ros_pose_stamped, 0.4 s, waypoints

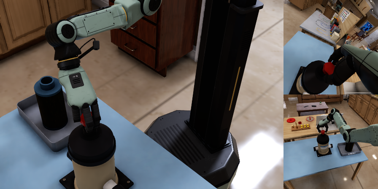R 676 328 346, 1 0 -100, 6 100 0, 50, tips 19 21 149, 30 90 150, 8 90 150, -13 48 79. Camera 904 1093 1155, -35 -65 -67, -88 47 1
pose: {position: {x: 0.6762, y: 0.3283, z: 0.3460}, orientation: {x: 0.033, y: 0.999, z: -0.001, w: 0.004}}
gripper: {position: 0.0502}
thumb: {thumb_x: 0.0191, thumb_y: 0.0210, thumb_z: 0.1486}
index: {index_x: 0.0304, index_y: 0.0902, index_z: 0.1500}
middle: {middle_x: 0.0080, middle_y: 0.0904, middle_z: 0.1499}
ring: {ring_x: -0.0133, ring_y: 0.0483, ring_z: 0.0793}

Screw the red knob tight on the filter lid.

pose: {position: {x: 0.6771, y: 0.3280, z: 0.3461}, orientation: {x: -0.144, y: 0.990, z: -0.002, w: 0.001}}
gripper: {position: 0.0274}
thumb: {thumb_x: 0.0191, thumb_y: 0.0331, thumb_z: 0.1487}
index: {index_x: 0.0304, index_y: 0.0788, index_z: 0.1500}
middle: {middle_x: 0.0080, middle_y: 0.0790, middle_z: 0.1499}
ring: {ring_x: -0.0133, ring_y: 0.0490, ring_z: 0.0791}
